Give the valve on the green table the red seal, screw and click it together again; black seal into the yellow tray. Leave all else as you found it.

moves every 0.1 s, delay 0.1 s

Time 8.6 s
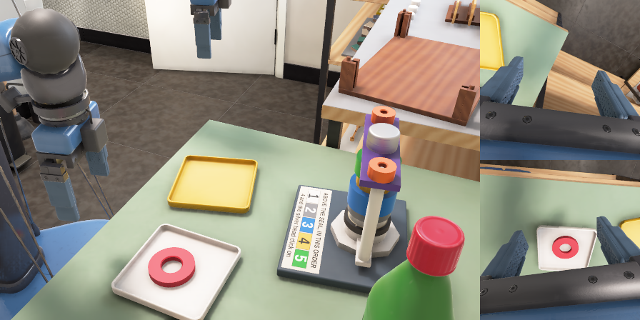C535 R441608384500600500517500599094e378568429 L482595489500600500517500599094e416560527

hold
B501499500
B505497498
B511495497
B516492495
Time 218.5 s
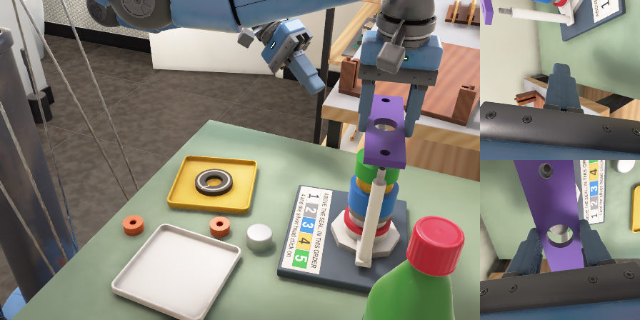C535 R549587391500600500403500525051e470539398 L535599447554556437463583542000e427577508

hold
hold
R500503500
R500508499
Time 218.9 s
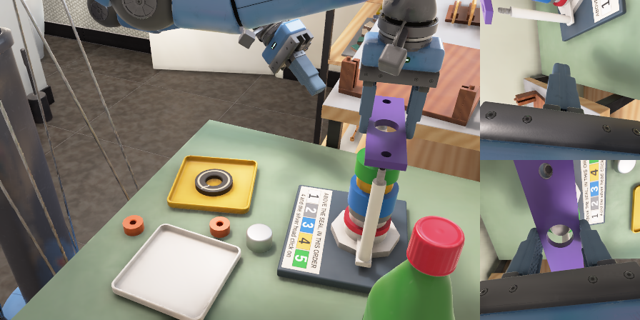C535 R549587391500600500403500525051e470539398 L535599447554556437463583542000e427577508

R500511499
R500513499
R500514500
R500514500500500500511
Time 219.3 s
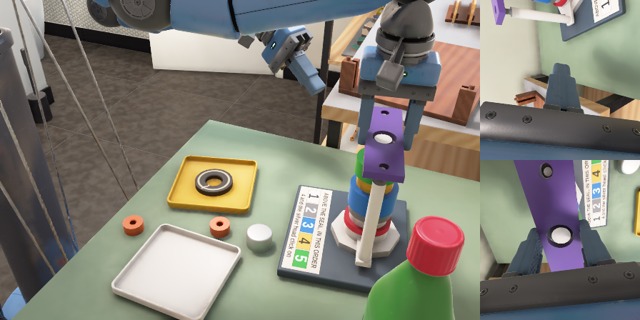C535 R549593391500600500403500525051e470539398 L535599447554556437463583542000e427577508

R500508500
hold
hold
hold
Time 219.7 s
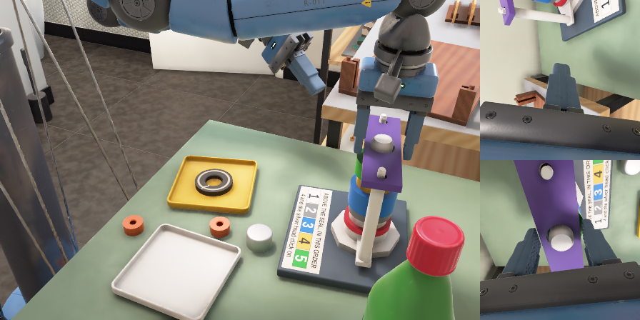C535 R549595391500600500403500525062e470539398 L535599447554556437463583542000e427577508

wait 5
R499500501
hold
hold
R500499500
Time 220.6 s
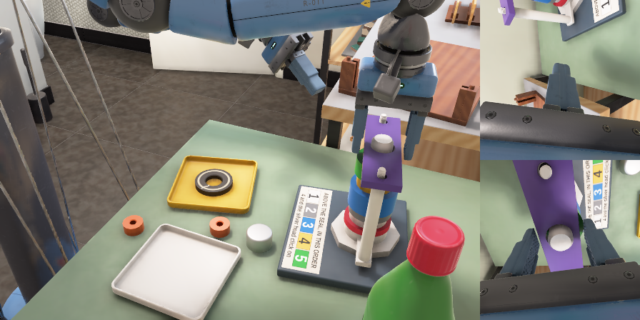C535 R549595391500600500403500525062e470540398 L535599447554556437463583542000e427577508

hold
R500497500
R500485500
R498473503500499500487
R491472516500496500500
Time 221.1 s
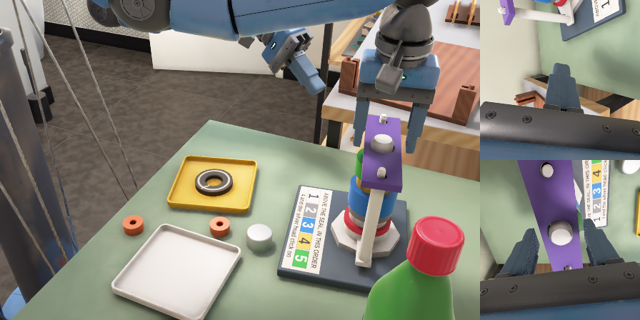C535 R549589391500600500403500525062e470539398 L535599447554556437463583542000e427577508

R482478530500494499500
R471490533499492496500
R462501528499492494500
R456510522500492493500
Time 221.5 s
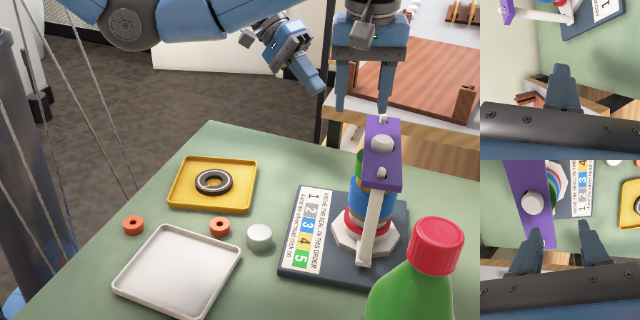C535 R537584404506600499401506514049e458552404 L535600447554556437463583542000e427577508

R454515517500491492500
R454519513500491494500
R454521512500492497500
R454523510499492499500
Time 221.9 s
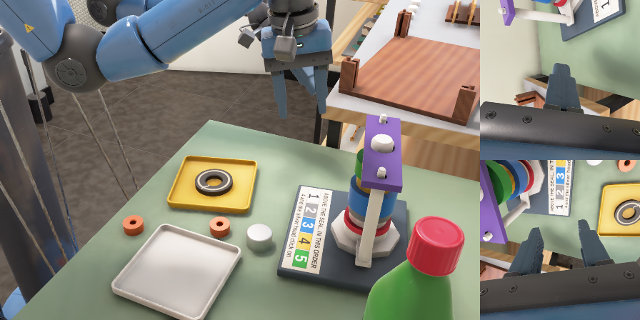C535 R517591410516599501401516501049e436568407 L535599447554556437463583542000e427577508

R453523508499492501500
R453524506499492503500
R453525504499492504500
R452525502499491506500
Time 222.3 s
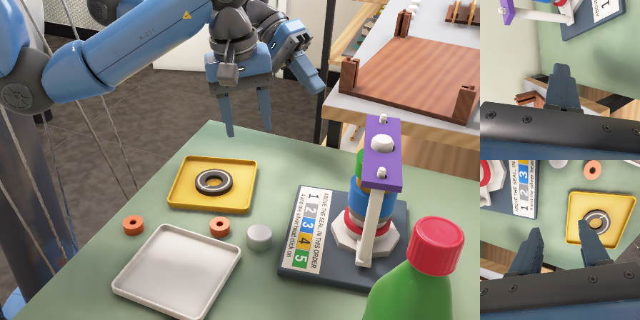C535 R496602413513599501402513489049e415575406 L535599447554556437463583542000e427577508

R452525501499491508500
R454526500499492509500
R455527498499492508500
R455528495500492504500
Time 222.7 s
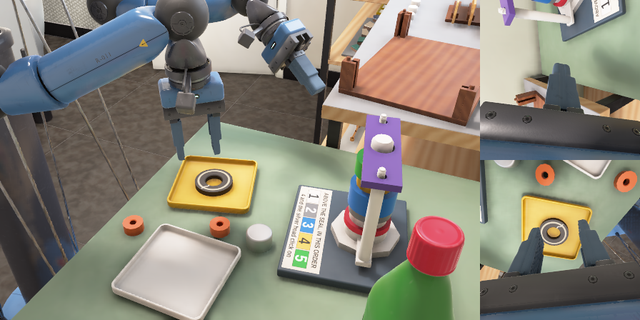C535 R475614413501600500403501475049e398577405 L535599447554556437463583542000e427577508

R456528492500492501500
R458528488500492500500
R462527484500492500500
R469525479500492500500
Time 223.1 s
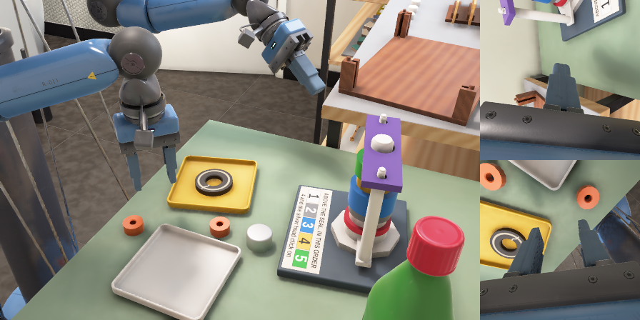C535 R459625408500600500406500465049e382575404 L535599447554556437463583542000e427577508

R479520476500493500500
R489512484
hold
hold
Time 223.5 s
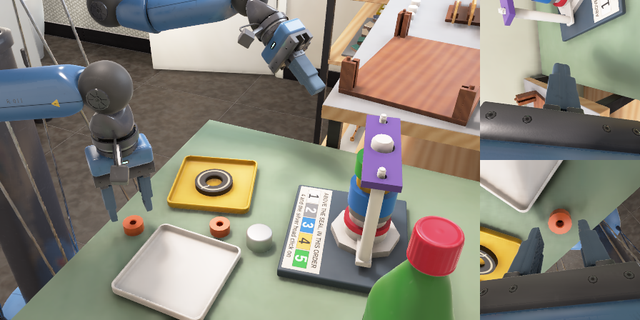C535 R451632401500600500409500457049e371573407 L535599447554556437463583542000e427577508

hold
hold
hold
R500507499
R500516499
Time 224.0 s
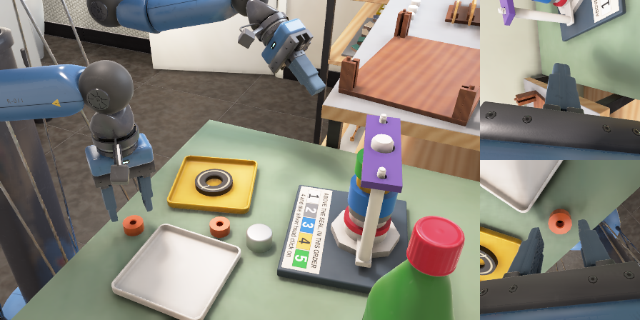C535 R451632401500600500409500458049e371573407 L535599447554556437463583542000e427577508

R500521500
R500520500
R500512500
R500504500
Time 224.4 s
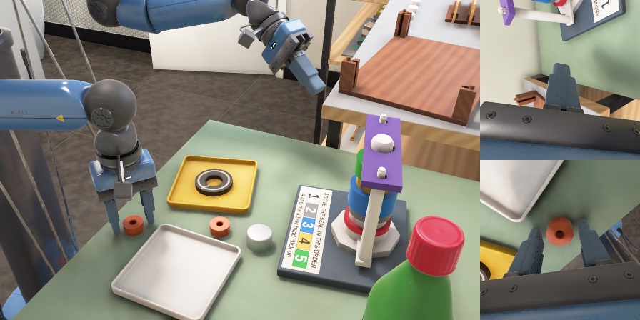C535 R451641400500600500409500458049e372573407 L535599447554556437463583542000e427577508

R500500500
R500499500500500500482
hold
R500500500
hold
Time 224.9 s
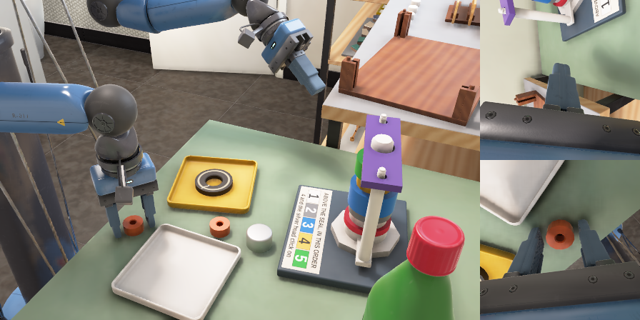C535 R451641400500600500409500458049e372573407 L535599447554556437463583542000e427577508

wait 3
R499500500500500500496
hold
R500500500
hold
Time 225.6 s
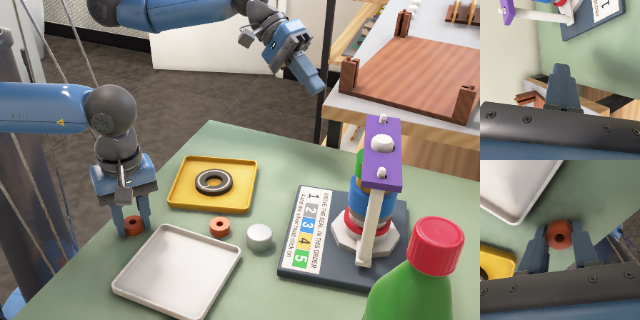C535 R451641400500600500409500458033e372573407 L535599447554556437463583542000e427577508

hold
hold
hold
R501500500
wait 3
R500490500 L500513487500502500500
R502478498500499500500 L500526474501504500500
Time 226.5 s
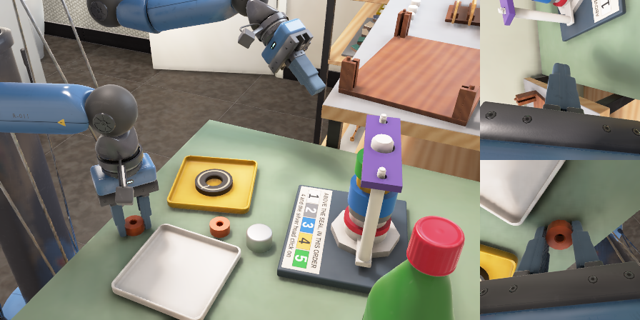C535 R451641400500600500409500458033e372573407 L535599447554556437463583542000e427577508

R512471490500496500500 L501531469501506500500
R524468482500493500500 L501533467500506500500
R532469477500492501500 L502534466500506500500
R535472475499492501500 L503534466500507500500
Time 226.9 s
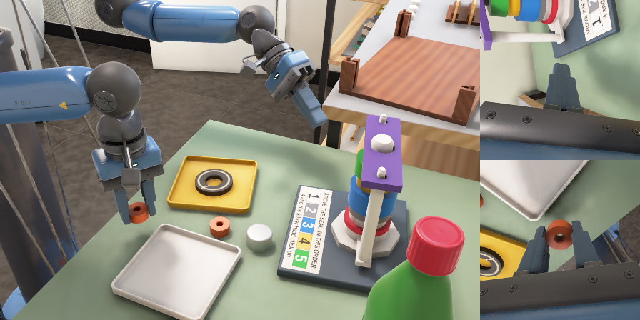C535 R458627395501600500413501451033e382575407 L535615432548557433467582546000e436576504

R536473475499491500500 L505532467499506500500
R537473475500491500500 L507529468499505500500
R537474476500492499500 L509527472500504500500
R538475476499492497500 L511524477
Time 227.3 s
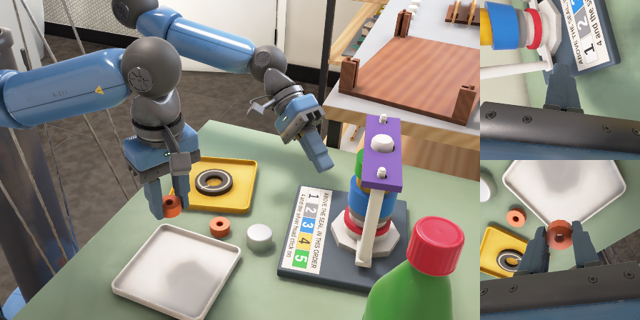C535 R473617385500600500419500441033e397577404 L537627419543556429471583548000e445574498

R539475476498491496500 L508516487
R540475477497491494500 L502509496
R540475479497492494500 L500506501
R540476480497492496500 L500505501
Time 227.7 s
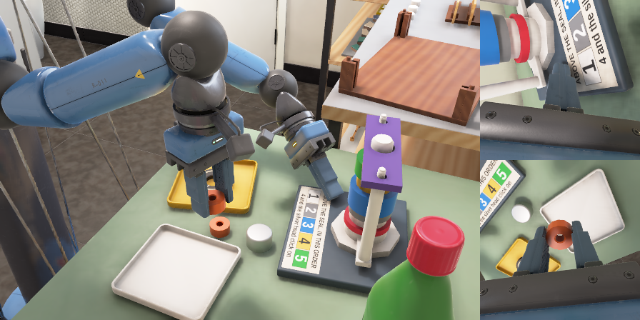C535 R493605373507600498429503430033e419573397 L541636412542556429471583548000e453571492

R541476481498492498500 L500506501
R543478481499492499500 L500509501
R545479483500491501500
R546480486500491503500
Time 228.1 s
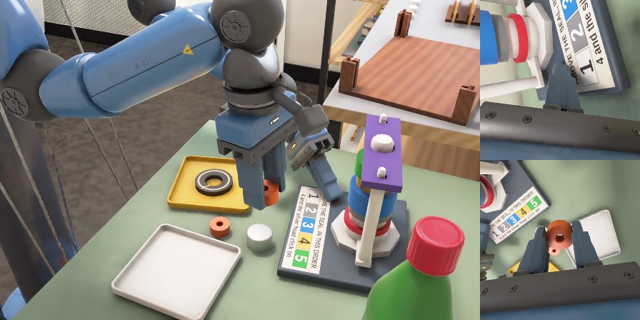C535 R511594365510599497439503421033e439565390 L541636412542555428472584547000e454571492

R547481491501492505500
R547484496502492507500
R547488506501491505500
R545494517501492502500
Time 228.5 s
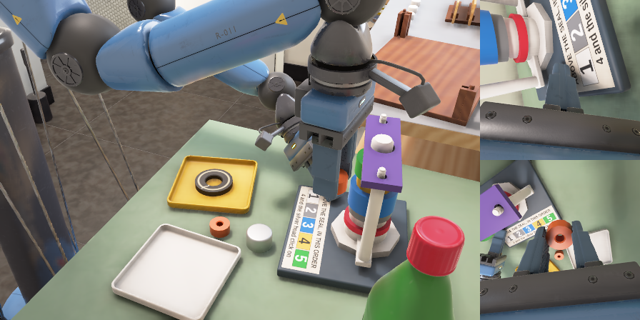C535 R531586362501600499450500414033e460548386 L541636412542555428472584547000e454571492

R536502526500493501500
R525507529500493500500
R513507519
R504504506
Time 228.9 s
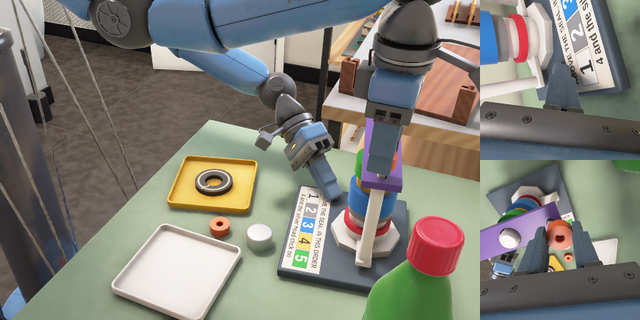C535 R544586373500600500460499409033e468540390 L541636412542555428472584547000e454571492

R501502500
hold
hold
hold
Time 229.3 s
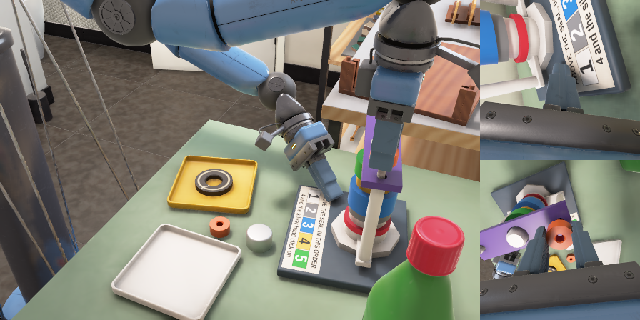C535 R544587374500600500459500409033e467541390 L541636412542555428472584547000e454571492

R503502499
R504503499
hold
hold
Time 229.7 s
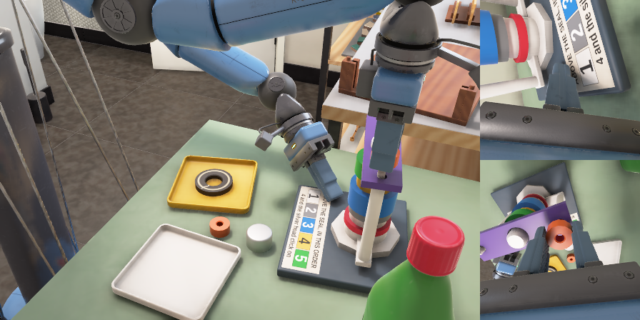C535 R544587374500600500459500409033e468540390 L541636412542555428472584547000e454571492

hold
R502505499
R502509499
R502509499
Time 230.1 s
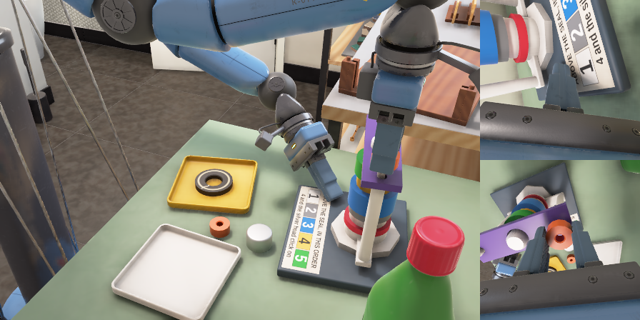C535 R545589374500600500459500409033e468541390 L541636412542555428472584547000e454571492

R502508499
R501507500
R502506500500504500500
R502505499500523500500
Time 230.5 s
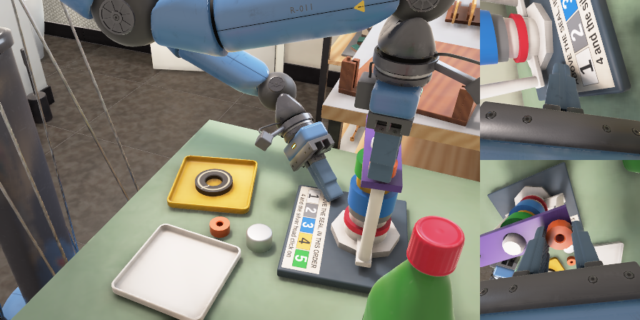C535 R544591374500600500457500410033e467541390 L541636412542555428472584547000e454571492

R502503499500543500500
R502503499500553500500
R502503499500555500500
R502503499500555500500
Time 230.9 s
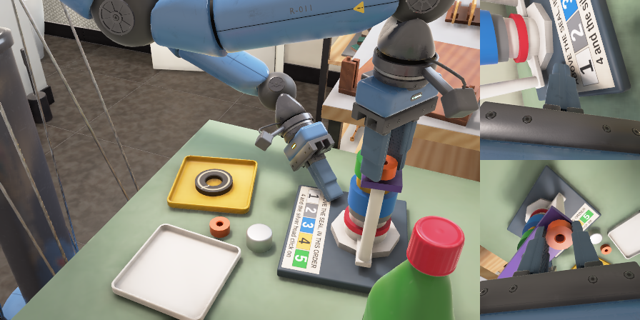C535 R544591374500600500412500452033e467541390 L541636412542555428472584547000e454571492

R502503499500555500500
R502503499500555500500
R502503499500555500500
R502503499500555500500
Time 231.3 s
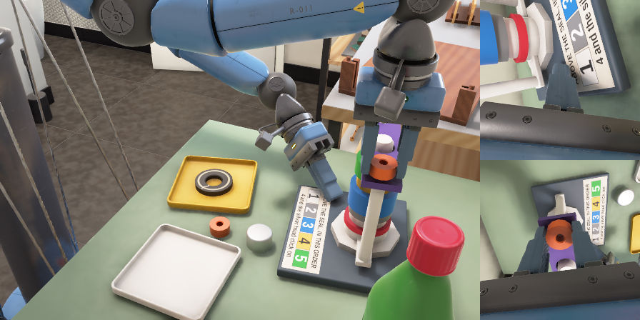C535 R544591374500600500410500543033e467541390 L541636412542555428472584547000e454571492

R502503499500555500500
R502503499500555500500
R502502499500555500500
R502502499500555500500
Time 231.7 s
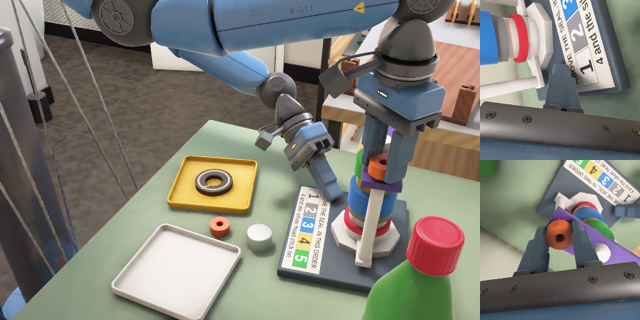C535 R545591374500600500472500596033e467541390 L541636412542555428472584547000e454571492

R502502500500555500500
R502502500500555500500
R502502500500555500500
R502502500500554500500
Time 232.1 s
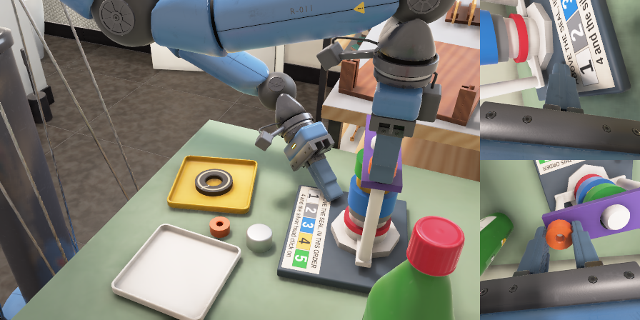C535 R545591374500600500544500590033e467541390 L541636412542555428472584547000e454571492

R502502500500554500500
R502502500500554500500
R502502500500555500500
R502502500500555500500
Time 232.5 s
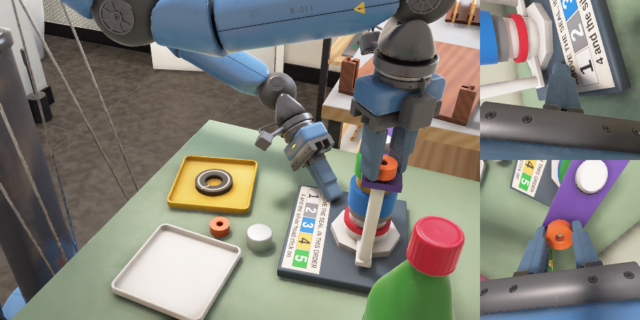C535 R544591374500600500598500518033e467541390 L541636412542555428472584547000e454571492

R502501500500554500500
R502501500500554500500
R502501500500554500500
R502501500500555500500
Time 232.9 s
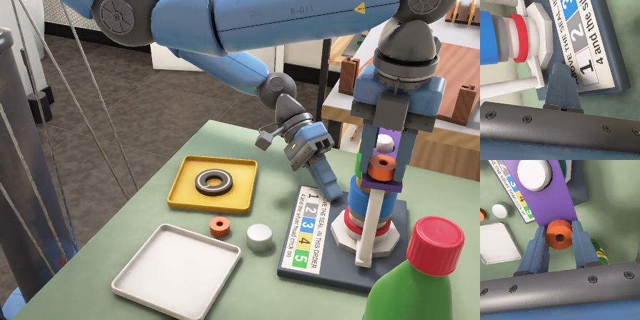C535 R544591374500600500585500447033e467541390 L541636412542555428472584547000e454571492

R502501500500555500500
R502501500500554500500
R502501500500550500510
R502501500500532500507
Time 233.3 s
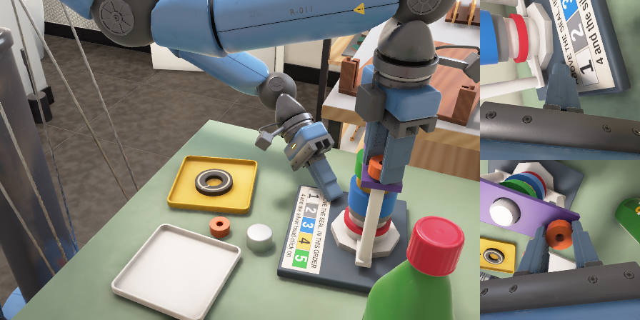C535 R544591374500600500510500400033e467541390 L541636412542555428472584547000e454571492

hold
hold
hold
hold
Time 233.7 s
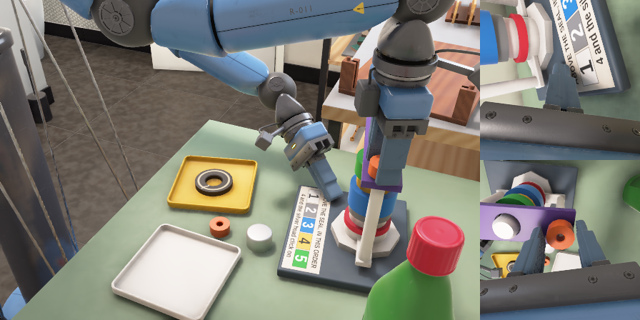C535 R544591374500600500500500400040e467541390 L541636412542555428472584547000e454571492

hold
hold
R502501499500477500500
R502501499500454500500
R502501499500446500500
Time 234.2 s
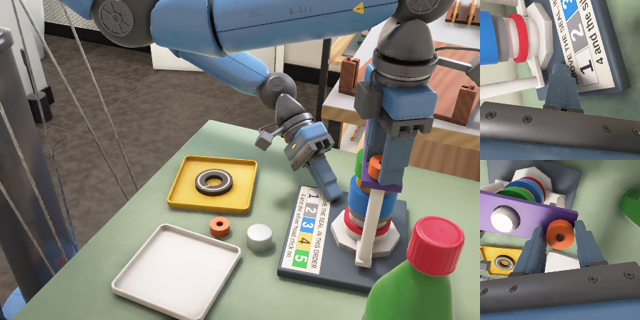C535 R544591374500600500534500406040e467541390 L541636412542555428472584547000e454571492

R502502499500446500500
R502502500500446500500
R502501500500445501500
R502501499500445501500
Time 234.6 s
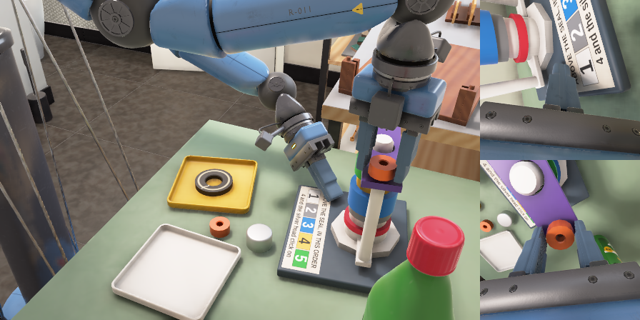C535 R544591374500600500588500453040e467541390 L541636412542555428472584547000e454571492

R502501499500446500500
R502502500500446500500
R502502500500446500500
R502501499500446500500
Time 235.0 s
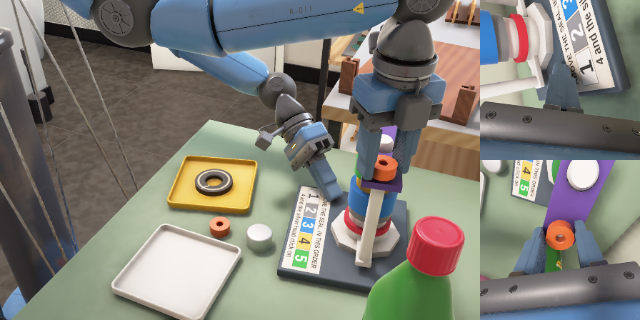C535 R544591374500600500590500544040e467541390 L541636412542555428472584547000e454571492

R502501499500445500500
R502501499500445501500
R502501500500446501500
R502501500500446500500
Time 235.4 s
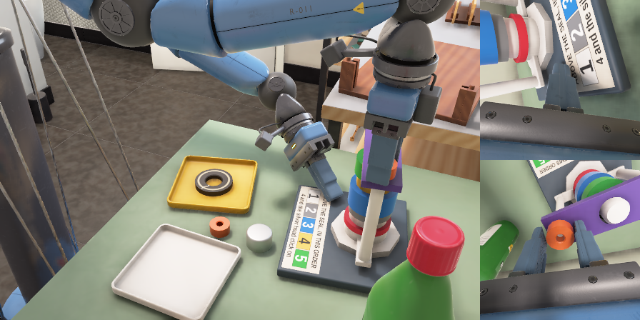C535 R544591374500600500527500596040e467541390 L541636412542555428472584547000e454571492

R502502500500445500500
R502502499500446500500
R502501499500446500500
R502501499500446500500
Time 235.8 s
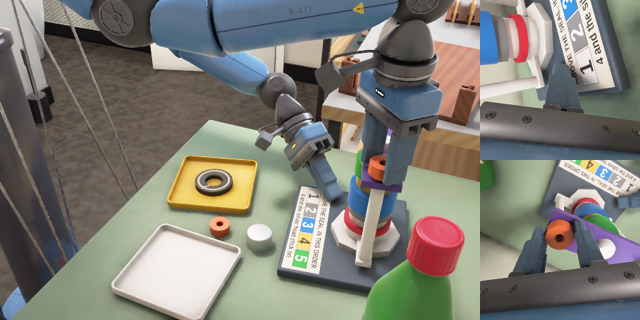C535 R544591374500600500447500585040e467541390 L541636412542555428472584547000e454571492

R502501499500446500500
R502502499500445500500
R502502500500449501500
R502501500500469501500
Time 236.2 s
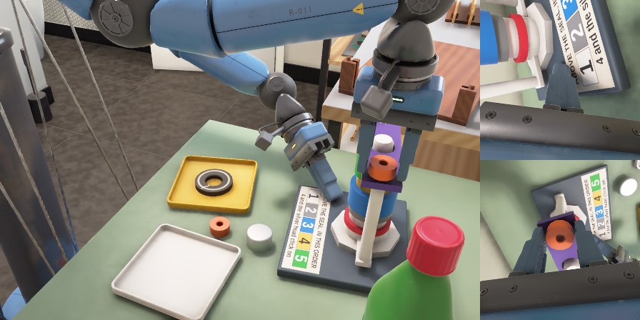C535 R544591374500600500402500519040e467541390 L541636412542555428472584547000e454571492

R502501500500490500500
hold
R502501499500500500460
hold
hold
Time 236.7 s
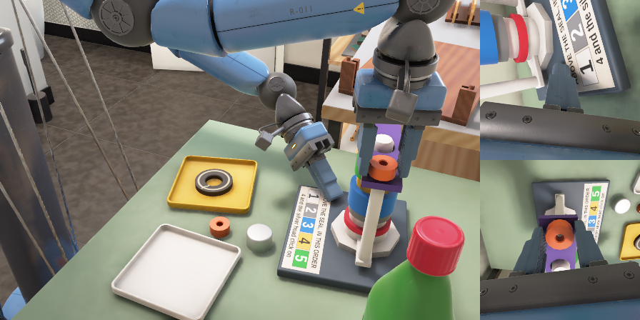C535 R544591374500600500401500510040e467541390 L541636412542555428472584547000e454571492

hold
hold
hold
hold
hold
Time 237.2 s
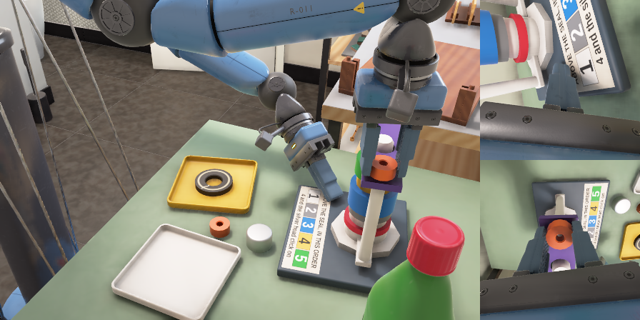C535 R544591374500600500401500510033e467541390 L541636412542555428472584547000e454571492

R502502500500504500500
R502502500500523500500
R502502500500544500500
R502502500500552500500
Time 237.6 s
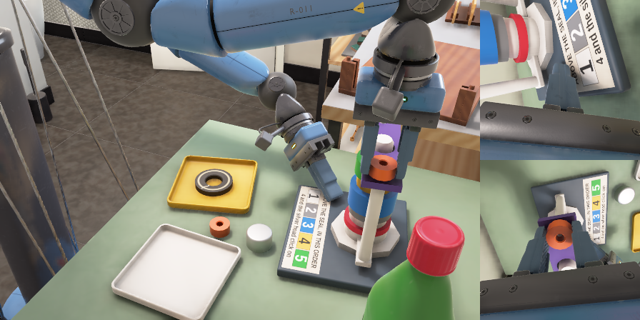C535 R544591374500600500410500544033e467541390 L541636412542555428472584547000e454571492

R502502500500554500500
R502502500500555500500
R502502500500554500500
R502502500500554500500
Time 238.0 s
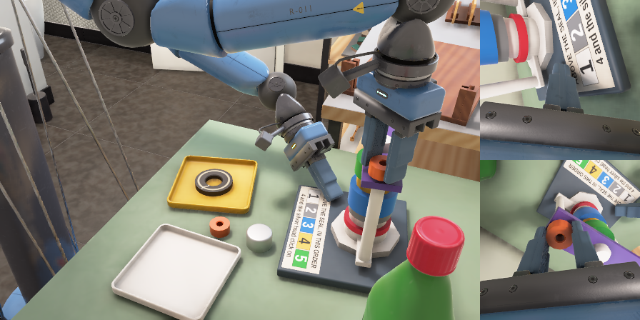C535 R544591374500600500472500596033e467541390 L541636412542555428472584547000e454571492

R502502500500554500500
R502502500500555500500
R502502500500555500500
R502502500500555500500
